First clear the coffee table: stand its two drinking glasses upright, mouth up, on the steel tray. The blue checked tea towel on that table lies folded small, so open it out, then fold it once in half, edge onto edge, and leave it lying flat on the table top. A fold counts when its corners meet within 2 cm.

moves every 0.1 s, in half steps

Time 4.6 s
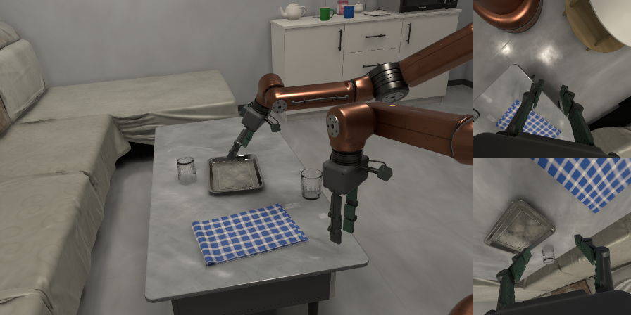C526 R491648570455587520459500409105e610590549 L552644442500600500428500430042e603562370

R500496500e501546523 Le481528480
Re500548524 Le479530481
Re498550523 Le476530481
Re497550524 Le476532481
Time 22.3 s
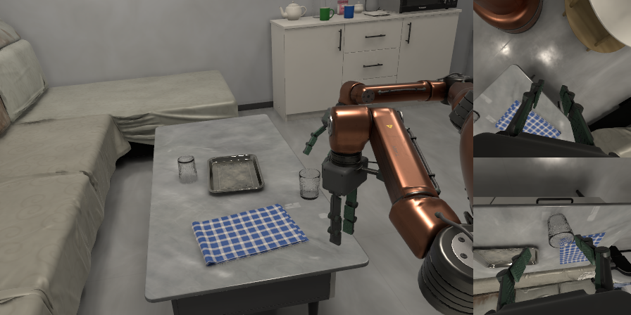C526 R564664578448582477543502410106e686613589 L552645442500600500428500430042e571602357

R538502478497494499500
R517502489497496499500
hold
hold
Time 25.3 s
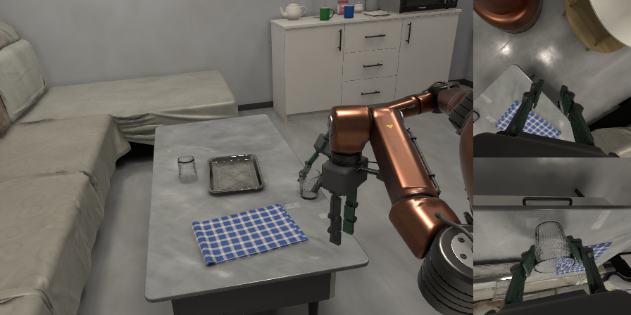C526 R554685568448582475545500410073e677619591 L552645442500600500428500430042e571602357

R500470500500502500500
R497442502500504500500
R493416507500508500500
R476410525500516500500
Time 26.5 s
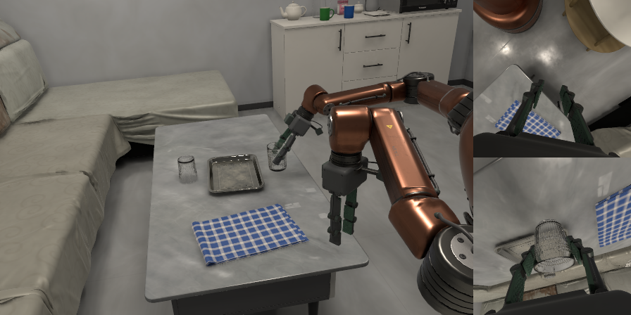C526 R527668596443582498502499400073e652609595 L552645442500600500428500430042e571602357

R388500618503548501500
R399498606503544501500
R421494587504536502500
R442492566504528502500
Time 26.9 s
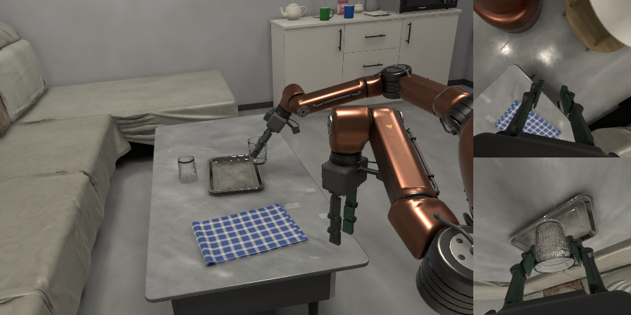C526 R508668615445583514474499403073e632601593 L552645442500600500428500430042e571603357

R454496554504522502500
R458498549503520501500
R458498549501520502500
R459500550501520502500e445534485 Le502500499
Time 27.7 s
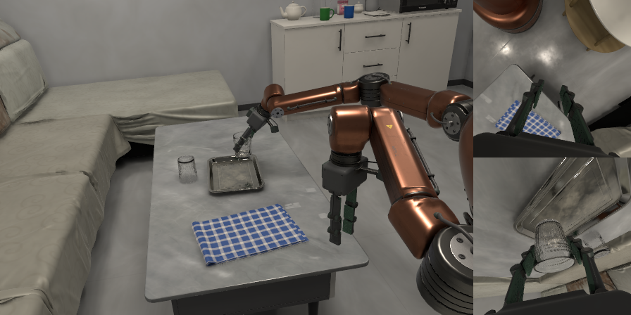C526 R493670632450582527452499412073e612609587 L552645442500600500428500430042e571602358

R469562530503516501500e445578467
R480572517503512501500
R489562509503508501500
R498538501
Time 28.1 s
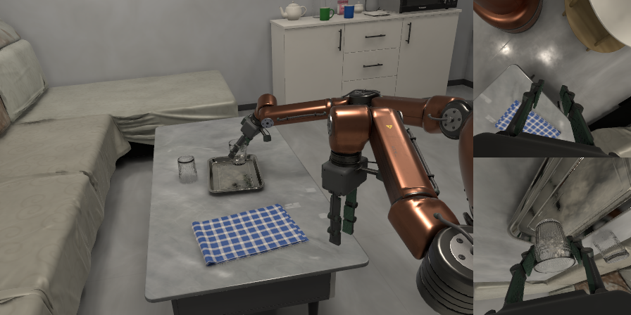C526 R489680636452582531446500416073e604620582 L552645442500600500428500430042e571603357

R502518499
hold
hold
hold
hold
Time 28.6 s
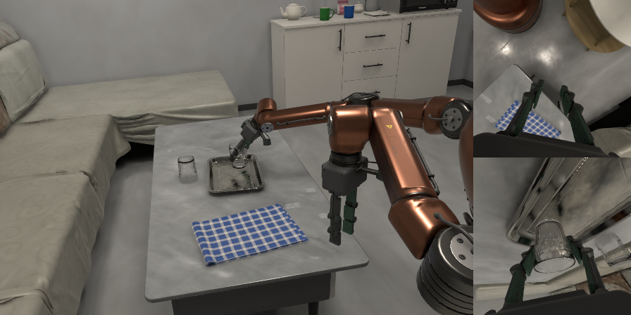C526 R489683636452582532445500416073e604622582 L552645442500600500428500430042e571603357

hold
R502494499
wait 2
R502496499
R502500499
R502506499
R502508499
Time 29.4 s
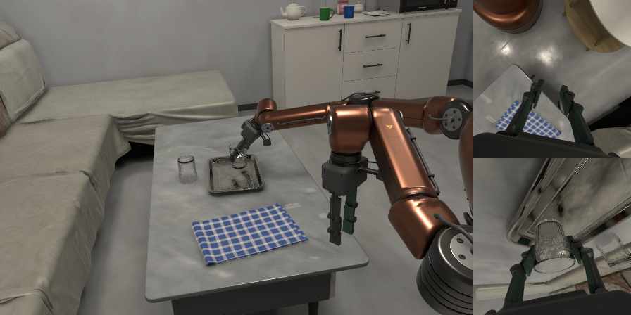C526 R489684636452582532445500416073e604622582 L552645442500600500428500430042e571603358

R502510499
R502508499
R502510499
R502496499
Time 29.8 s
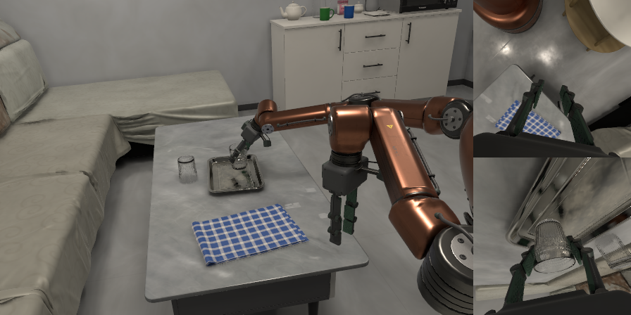C526 R489684636452582532445500416073e604623582 L552645442500600500428500430042e571602357

hold
hold
hold
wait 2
R500498500500500500532
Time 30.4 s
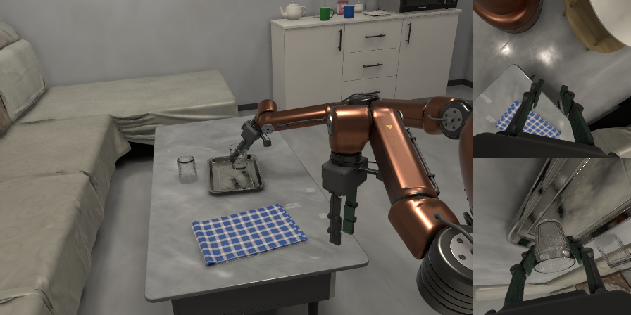C526 R489684636452582532445500416073e604622582 L552645442500600500428500430042e571603357

hold
hold
R503496498
R512480492
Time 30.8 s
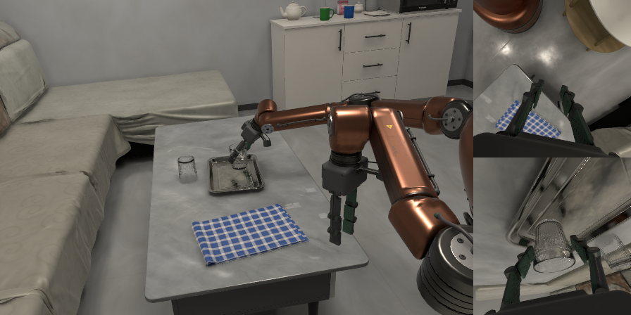C526 R489684636452582532445500416092e604622582 L552645442500600500428500430042e571603357

R524460485
R539432475
R545410466499500503500
R528396451504496509500
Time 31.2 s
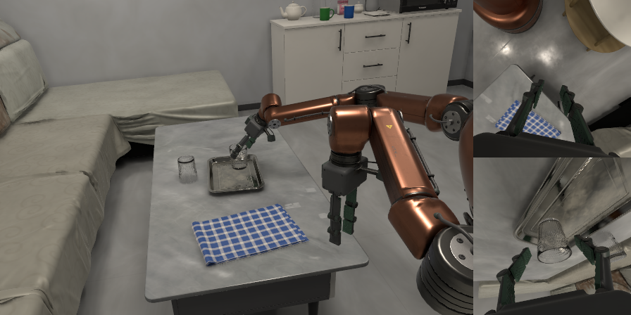C526 R494676633452582532445500417105e612614587 L552645442500600500428500430042e571603358

R493396438509492518500
R441416427518486531500
R397444426523482540500
R370484427526480548500
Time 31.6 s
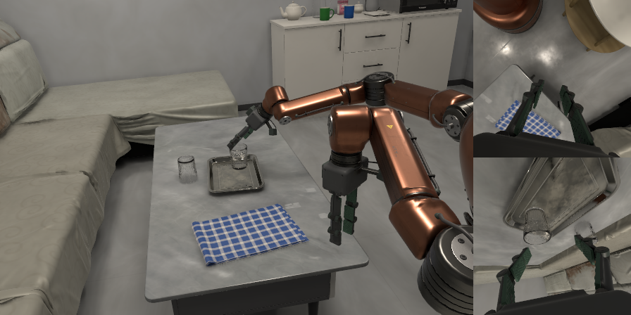C526 R488661623439571535450500414105e617608589 L552645442500600500428500430042e571603357

R357516430526478552500
R362544434524478551500
R373556439520478549500
R398552449516482540500
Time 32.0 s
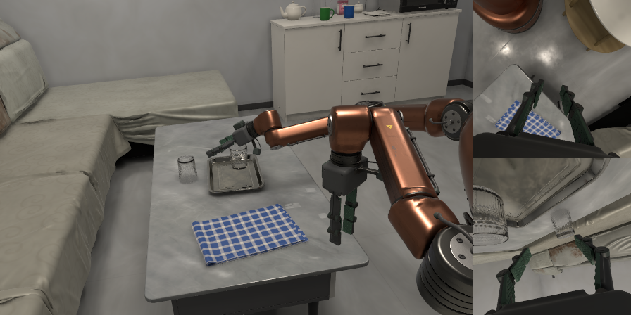C526 R469665614421550536459500409105e608633581 L552645442500600500428500430042e571603358

R426542460511486528500
R458524475508492516500
R481512486504496509500
hold
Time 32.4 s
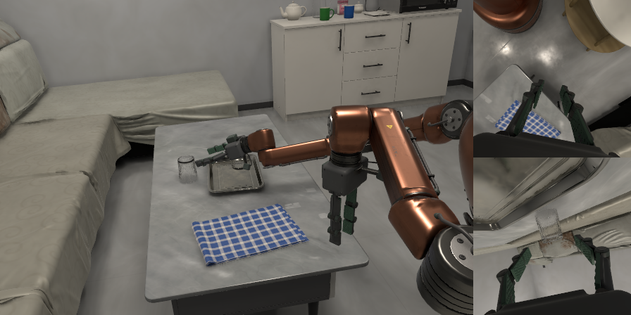C526 R457671608412536532466500406105e602646572 L552645442500600500428500430042e571603357

hold
R500498500
hold
R491504504500500500486
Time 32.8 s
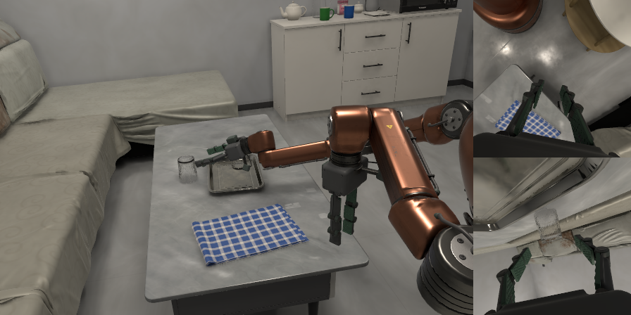C526 R456671608412534532466499406105e602647571 L552645442500600500428500430042e571603357

R472516511
R449528521
R433538529
R429536529
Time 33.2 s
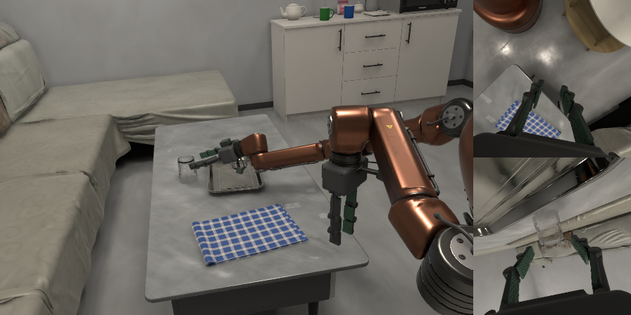C526 R448677611411534532466499406091e593647565 L552645442500600500428500430042e571603358

R434534523
R448526515
R466512510
R480494513
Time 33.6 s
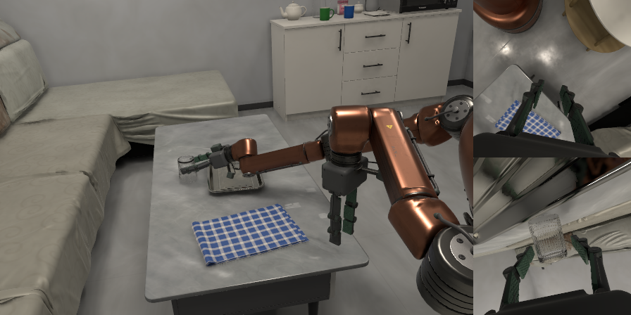C526 R440682613411534531467499406091e575641550 L552645442500600500428500430042e571603358

R490488514e452458459
Re462460467
R495496503
R499492503
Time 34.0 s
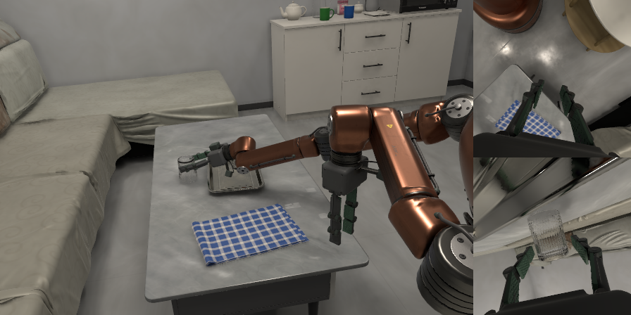C526 R439680614411533531467499406091e569635545 L552645442500600500428500430042e571602358

hold
hold
Re498492497
hold
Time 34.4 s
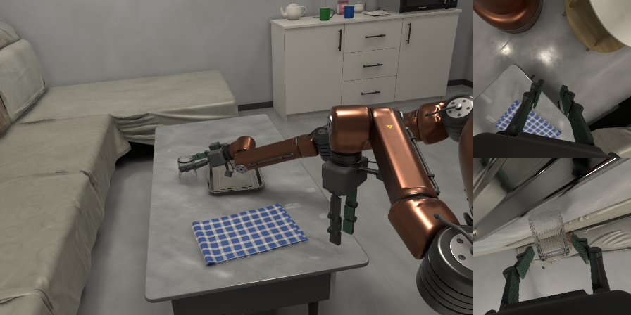C526 R438680615412534532466499406091e568635544 L552645442500600500428500430042e571603358

hold
hold
hold
hold
R500496500500500500464
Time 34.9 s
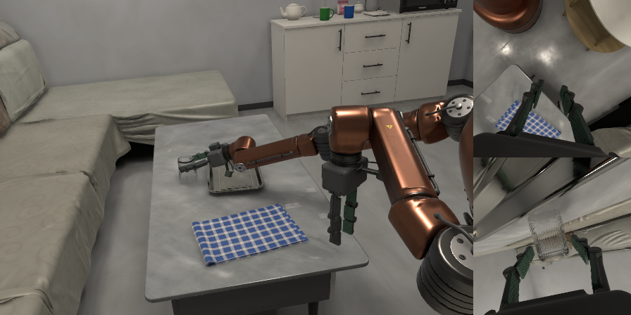C526 R438681615412534532466499406091e568634543 L552645442500600500428500430042e571603357

hold
hold
hold
hold
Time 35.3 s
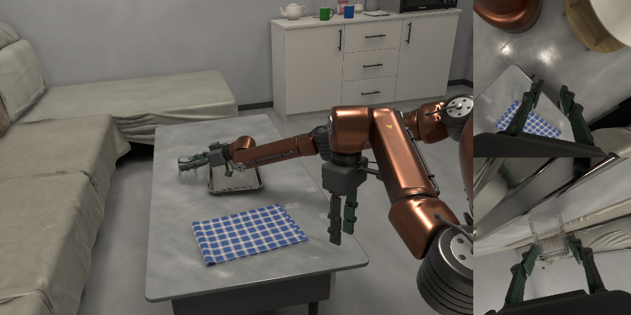C526 R438680615412534532466499406072e568634544 L552645442500600500428500430042e571603357

R502498499
hold
hold
hold
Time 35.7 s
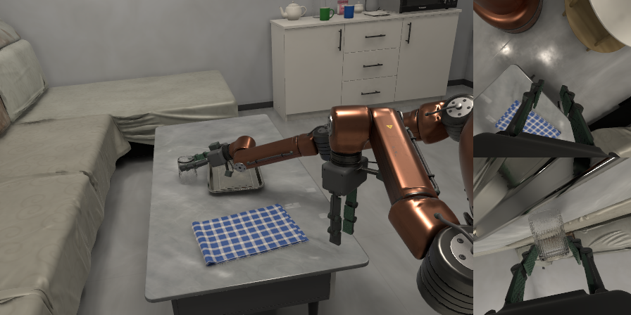C526 R438680615412534532466499406071e568634544 L552645442500600500428500430042e571603357

hold
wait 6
R502500496e507508507
R503496498e519520519
R507496496
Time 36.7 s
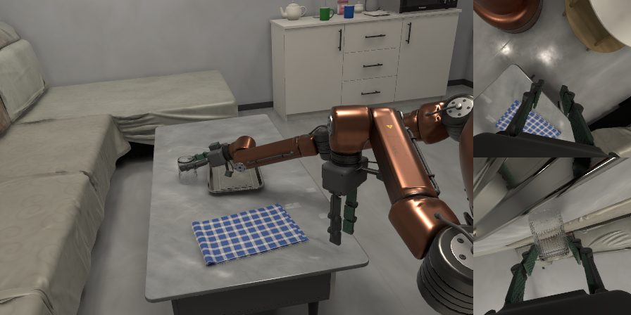C526 R438680614412535532466499406071e568634544 L552645442500600500428500430042e571602357

R513492499
R521492496
R527490494
R530492495
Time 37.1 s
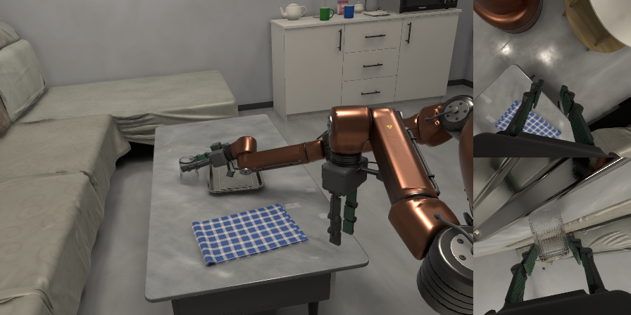C526 R441680613412535532466499406071e577642551 L552645442500600500428500430042e571603357

R528494496
R521496496
R514498496
R508498497
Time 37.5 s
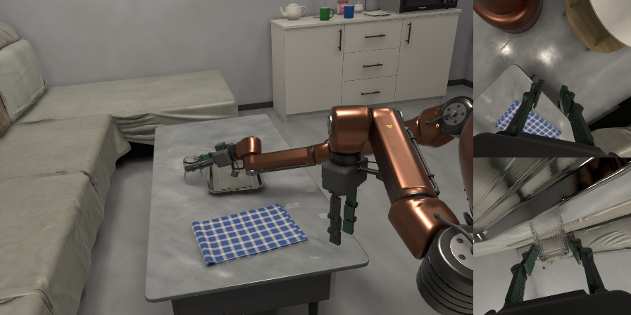C526 R445680613412535532466499406071e584647556 L552645442500600500428500430042e571603358

hold
hold
R502498499
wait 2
R502498499500500500517
